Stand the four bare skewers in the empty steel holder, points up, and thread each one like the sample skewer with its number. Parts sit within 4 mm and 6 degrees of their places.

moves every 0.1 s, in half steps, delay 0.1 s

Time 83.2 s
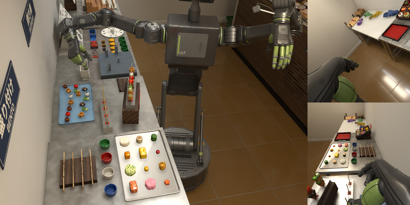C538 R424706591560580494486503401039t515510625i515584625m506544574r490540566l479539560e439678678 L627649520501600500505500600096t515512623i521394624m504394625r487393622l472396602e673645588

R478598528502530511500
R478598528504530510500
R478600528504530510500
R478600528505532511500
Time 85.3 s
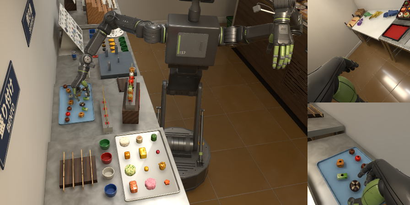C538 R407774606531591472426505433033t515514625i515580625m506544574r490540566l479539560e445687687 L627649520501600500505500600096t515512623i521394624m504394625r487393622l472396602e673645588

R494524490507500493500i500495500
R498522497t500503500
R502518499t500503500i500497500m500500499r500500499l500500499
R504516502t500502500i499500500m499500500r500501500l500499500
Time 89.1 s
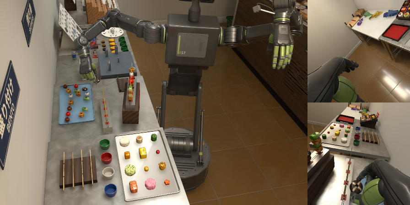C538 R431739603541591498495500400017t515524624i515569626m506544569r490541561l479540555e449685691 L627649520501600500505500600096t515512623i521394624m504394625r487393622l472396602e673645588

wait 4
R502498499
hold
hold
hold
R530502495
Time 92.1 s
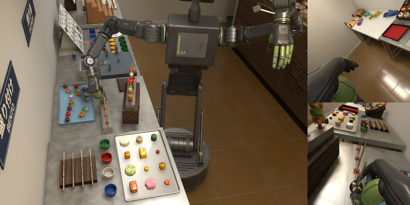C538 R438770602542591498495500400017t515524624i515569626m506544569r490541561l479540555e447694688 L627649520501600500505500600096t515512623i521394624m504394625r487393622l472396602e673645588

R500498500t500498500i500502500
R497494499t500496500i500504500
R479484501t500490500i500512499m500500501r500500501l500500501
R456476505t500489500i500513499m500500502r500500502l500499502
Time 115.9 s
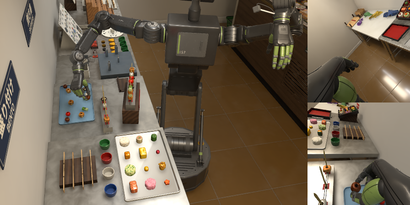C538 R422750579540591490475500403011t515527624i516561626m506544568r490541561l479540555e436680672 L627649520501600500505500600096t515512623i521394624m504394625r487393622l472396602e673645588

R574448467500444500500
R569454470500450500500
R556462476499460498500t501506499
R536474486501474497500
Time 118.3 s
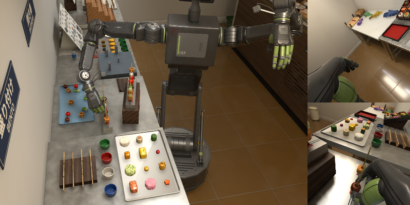C538 R444770571541591509521500402011t516527624i516561626m506544568r490541561l479540555e429684651 L627649520501600500505500600096t515512623i521394624m504394625r487393622l472396602e673645588

hold
hold
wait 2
Rt501502499i500498499
Rt499500500i500500501
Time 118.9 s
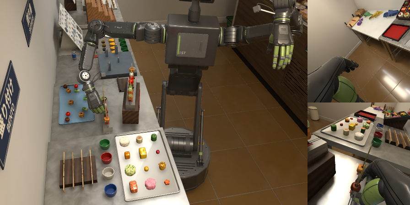C538 R445770571541591509521500402010t516527624i516561626m506544568r490541561l479540555e429684650 L627649520501600500505500600096t515512623i521394624m504394625r487393622l472396602e673646588

Rt500498500i500502500
R498496501t500496500i500504500
R479484497t500490500i500513499m500500502r500500501l500500501
R459470495500504500500t500483500i500520499m500499503r500500502l500499502
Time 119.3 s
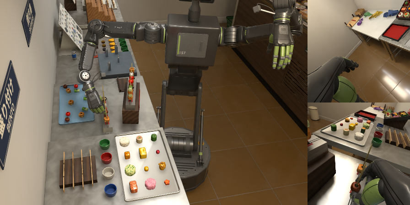C538 R444770571541591509521500402014t516525624i516563626m506544568r490541561l479540555e429684650 L627649520501600500505500600096t515512623i521394624m504394625r487393622l472396602e673646588

R446456508500516500500t499489500i499515499m500499504l500499503
R445444526500532500500m500500504r500500502
R459440543500546500500r500500502l500500502
R472440553500554500500r500500502
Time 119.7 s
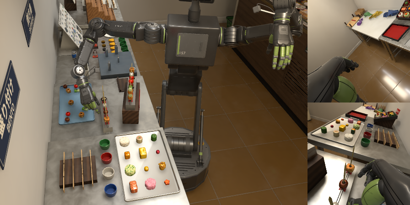C538 R434762572542591504510500400036t515511624i515582625m506543572r490541563l478539558e430683657 L627649519501600500505500600096t515512623i521394624m504394625r487393622l472396602e673646588

R479442556500556500500m500500501l501500501
R481442555498556501500r500499501
R481444555497556499500r500499501
R481450555499556498500
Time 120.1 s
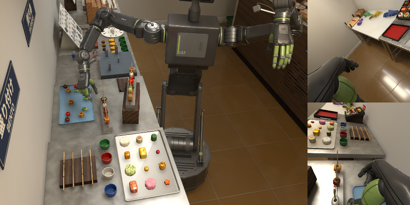C538 R428750583539591487469500405037t515511624i515582625m506543574r490541565l479539559e438674676 L627648520501600500505500600096t515512623i521394624m504394625r487393622l472396602e673646588

R481468555500554500500
R481488555500554500500
R479518556499556498500
R479546556499556498500
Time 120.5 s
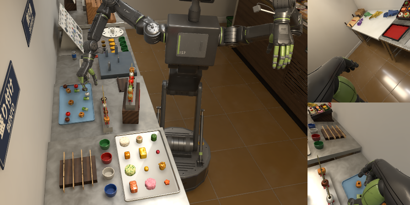C538 R423743594531591472434500425037t515511624i515582625m506543574r490540566l479539559e447656683 L627649520501600500505500600096t515512623i521394624m504394625r487393622l472396602e673645588

R477568557499554498500e470462420
R475580561498556501500e461504435
R472584563499556503500
R476582563501554502500
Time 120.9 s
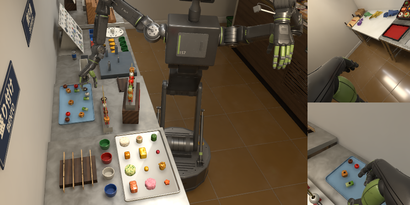C538 R418756606518590461409500458037t515511624i515582625m506543574r490540566l479539559e443647669 L627649520501600500505500600096t515512623i521394624m504394625r487393622l472396602e673645588

R481568552501546502500
R487552539501536502500
R492528521501520502500
hold
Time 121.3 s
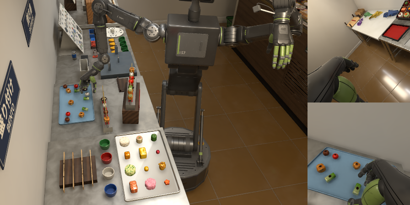C538 R413771617504591458400500491037t515511624i515582625m506543574r490540566l479539559e435657661 L627649520501600500505500600096t515512623i521394624m504394625r487393622l472396602e673645588

hold
hold
hold
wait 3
R496510498500502500500t500505500i500495500
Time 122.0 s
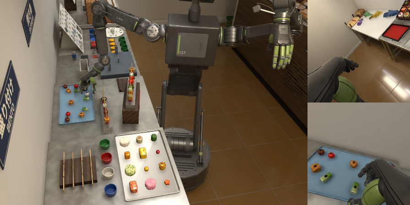C538 R412772618502591458400499494037t515511624i515582625m506543574r490540566l479539559e435658660 L627649520501600500505500600096t515512623i521394624m504394625r487393622l472396602e673645588

R492524498
R490534499i500495500
R490536499500502500500t500504500i500495500
R494530499t500504500i500495500
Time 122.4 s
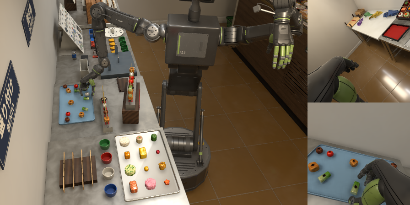C538 R411777618502591458400500495030t515515624i515577625m506543574r490540566l479539559e433662658 L627649520501600500505500600096t515512623i521394624m504394625r487393622l472396602e673645588

R500520500500500500500t500504500i500495500
Rt500504500i500495500
R503502501t500504500i500495500
Rt500504500i500495500
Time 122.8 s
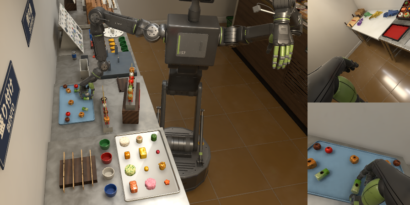C538 R410782618502591458400500495022t515520624i515572625m506543574r490540566l479539559e431667655 L627649520501600500505500600096t515512623i521394624m504394625r487393622l472396602e673645588

R501498502t500504500i500495500
R501496502t500505500i500495500
Rt500503499i500497499
R501494502t500504499i501496499m500500498r500500498l500500498
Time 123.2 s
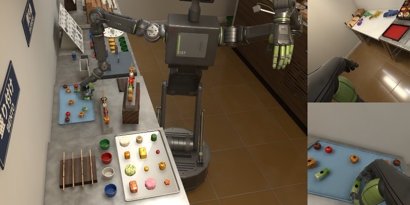C538 R410782618502591458400500495017t515524625i515568626m506543574r490540566l479539559e431667655 L627649520501600500505500600096t515512623i521394624m504394625r487393622l472396602e673645588

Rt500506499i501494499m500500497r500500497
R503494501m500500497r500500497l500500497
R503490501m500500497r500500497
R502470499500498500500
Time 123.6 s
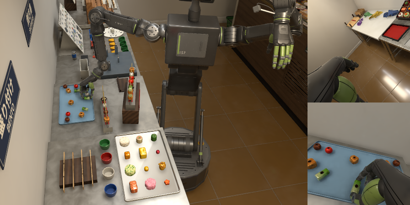C538 R410781618502591458400500495016t515524625i515567626m506543571r490540563l479539557e431666655 L627649520501600500505500600096t515512623i521394624m504394625r487393622l472396602e673645588

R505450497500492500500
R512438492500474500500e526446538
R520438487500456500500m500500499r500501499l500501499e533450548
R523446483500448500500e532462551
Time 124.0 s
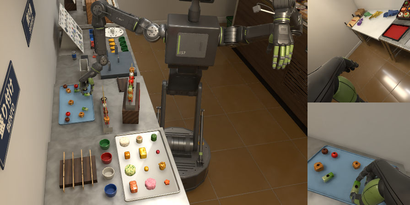C538 R411771616507591459402500482016t515524625i515567626m506543569r490540561l479539556e434658660 L627649520501600500505500600096t515512623i521394624m504394625r487393622l472396602e673645588

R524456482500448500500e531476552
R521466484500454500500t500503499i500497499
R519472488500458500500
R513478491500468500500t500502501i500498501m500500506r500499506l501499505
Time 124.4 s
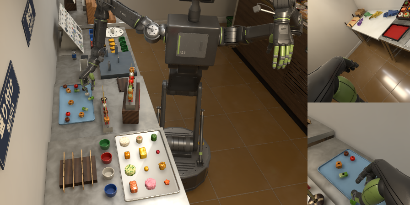C538 R417763613521591464414500449007t515530623i516561624m506543568r490541561l478540555e441652671 L627649520501600500505500600096t515512623i521394624m504394625r487393622l472396602e673646588

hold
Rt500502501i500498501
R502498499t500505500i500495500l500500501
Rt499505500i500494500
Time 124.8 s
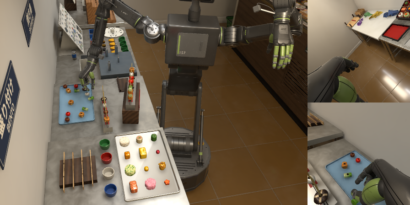C538 R418761612525591466420500440004t515532625i516560626m506543574r490540566l479539560e443653676 L627649520501600500505500600096t515512623i521394624m504394625r487393622l472396602e673646588

Rt500505500i501494500
Rt500505500i501494500
R503498501502498503500t500493500i499506500
R503500501508490509500t500481500i498524500
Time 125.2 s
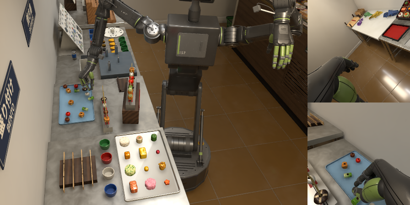C538 R418761612525591466420500440000t515538625i517553626m506543574r490540566l479539560e443653676 L627649520501600500505500600096t515512623i521394624m504394625r487393622l472396602e673646588

R503504498516480518500i498523500
R505506497523472525500i500513499
R506508498527468530500i500503499
R506510498526466533500
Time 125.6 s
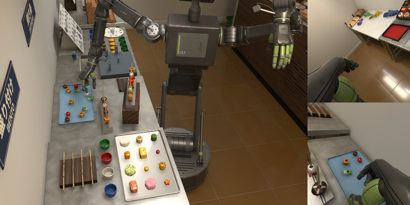C538 R418762613515597482431498428025t515519625i515575626m506543574r490540566l479539560e442651671 L627648520501600500505500600096t515512623i521394624m504394625r487393622l472396602e673646588

R508510497527466535500
R507510500525466536500
R509512504522464538500
R509512506519464540500
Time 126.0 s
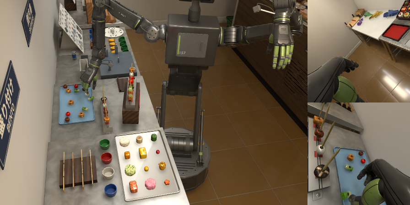C538 R418765613492600502452498412026t515519625i515575625m506543574r490540566l479539560e438645654 L627649520501600500505500600096t515512623i521394624m504394625r487393622l472396602e673645588

R509512506517466541500
R509514506513466542500
R509514506510464541500
R508514509508464542500
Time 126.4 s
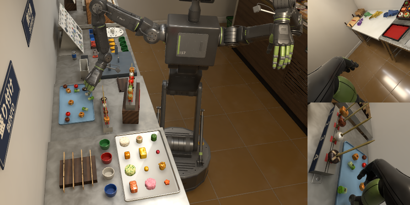C538 R419768614461592507477497403026t515519625i515575625m506543574r490540566l479539560e435648644 L627649520501600500505500600096t515512623i521394624m504394625r487393622l472396602e673646588

R509516511506466543500
R508516509504466543500
R506514510503468541500
R505512508501472535500
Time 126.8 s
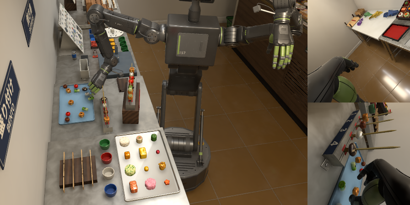C538 R419771616434575497503498400026t515519625i515575625m506543574r490540566l479539560e431659642 L627649520501600500505500600096t515512623i521394624m504394625r487393622l472396602e673646588

R504508507502480525500
R502504503500490512500
hold
hold
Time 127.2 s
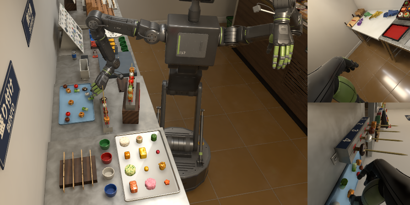C538 R419772616424564488515500401026t515519625i515575625m506543574r490540566l479539560e429667642 L627649520501600500505500600096t515512623i521394624m504394625r487393622l472396602e673646588

R503496501
hold
R501502502t500507500i500495500
R498514504500498500500
R499524506t500506500i500495500
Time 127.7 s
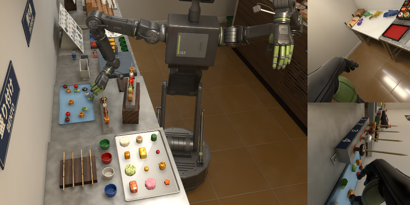C538 R419772616425565489515500401024t515520625i515574625m506543574r490540566l479539560e429668642 L627649520501600500505500600096t515512623i521394624m504394625r487393622l472396602e673646588

R499530506t500505500i500495500
R500530504t500504500i500495500
R501526502t500505500i500495500
R501518502t500505500i500494500
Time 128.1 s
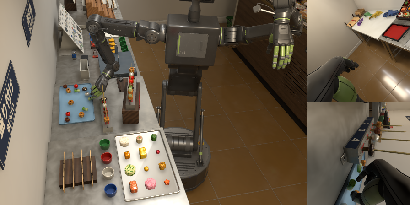C538 R419779617425565488516500401013t515528625i515567626m506543574r490540566l479539560e428674642 L627649520501600500505500600096t515512623i521394624m504394625r487393622l472396602e673646588

R501508502t499505500i500494500
Rt500505500i501494500
Rt501503499i501496499m500500499r500500499l500500499
Rt501504498i501495498m500500497r500500497l500500498
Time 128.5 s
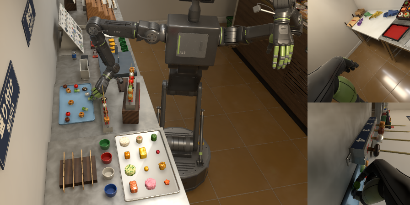C538 R418781617425565488516500401007t515532625i515563626m506543574r490540566l479539560e428677642 L627649520501600500505500600096t515512623i521394624m504394625r487393622l472396602e673646588

Rl500500497
Rm500500497r500500497
Ri500496499m500500497l500501498
hold
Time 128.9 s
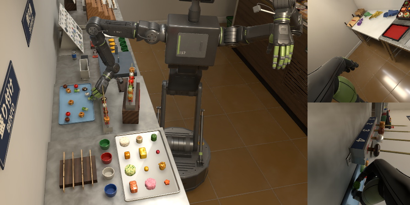C538 R418781617425565488516500401006t515532624i515562625m507544570r491540563l479539557e428677642 L627649520501600500505500600096t515512623i521394624m504394625r487393622l472396602e673646588

R501496502m500500498r499501498l500501499
R501494502
R503492501
R502486499
R500468500
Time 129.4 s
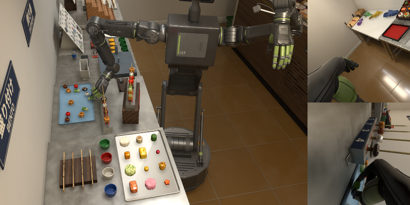C538 R419781617425565488516500401006t515532624i515562626m507544568r490541561l478540556e428676642 L627649520501600500505500600096t515512623i521394624m504394625r487393622l472396602e673646588

R497452499500504496500
R495454496499516479500
R491466489497528466500
R487482487499534461500
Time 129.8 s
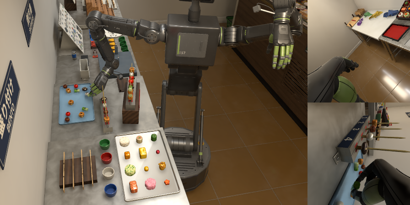C538 R418773617428569492511499401006t515532624i515562626m507544568r490541561l478540556e429666641 L627649520501600500505500600096t515512623i521394624m504394625r487393622l472396602e673645588

R485492488497534459500
R485496488495534458500e513460513
R485496491493534459500
R485496491490534459500
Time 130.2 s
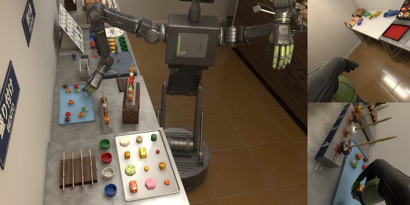C538 R416772615452588505485497401006t515532624i515562626m507544568r490541561l478540556e432655643 L627649520501600500505500600096t515512623i521394624m504394625r487393622l472396602e673645588

R486496493489534460500
R486498493487534461500
R485498495482534461500
R486498497479536464500
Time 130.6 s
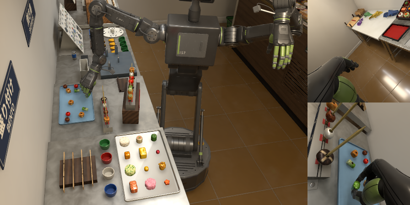C538 R414772613482598506460498408006t515532624i515562626m507544568r490541561l478540556e434652646 L627649520501600500505500600096t515512623i521394624m504394625r487393622l472396602e673645588

R486500497477536465500
R489502498476534466500e501524547
R489502498472534468500
R489502498471534469500
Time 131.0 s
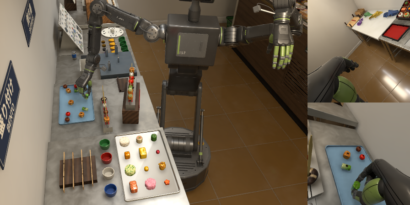C538 R411773611508599491438498422006t515532624i515562626m507544568r490541561l478540556e434655655 L627649520500600500505500600096t515512623i521394624m504394625r487393622l472396602e673646588

R491502496467534471500
R493502497466536472500
R492502498465536475500
R493504500463534479500
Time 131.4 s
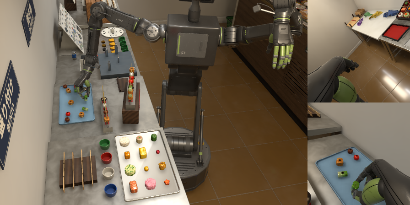C538 R410773609523591465419497441006t515532624i515562625m507544568r490541561l478540556e433661659 L627649520501600500505500600096t515512623i521394624m504394625r487393622l472396602e672646588

R494504499462534482500
R496504498462534482500
R496504498465532482500
R496504498470528486500e487538465
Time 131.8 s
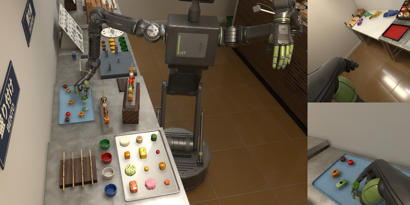C538 R408774608523573436407497464006t515532624i515562625m507544568r490541561l478540556e431669656 L627649520501600500505500600096t515512623i521394624m504394625r487393622l472396602e672646588

R499502498479520490500
R500502500490510495500
hold
R503498501t502504499l501500499
